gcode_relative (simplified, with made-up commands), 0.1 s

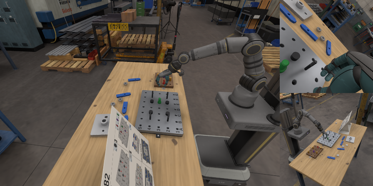R 592 2 120, 0 0 -100, 100 -3 0, 24, tips 13 21 105, 18 57 106, 4 57 106. Base. Camera 656 762 633, 9 -79 -61, -99 -10 -1

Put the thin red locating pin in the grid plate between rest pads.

G91 G1 X-3.6 Y-21.9 Z-4.7 A0.0 B0.0 C0.0 S23.7
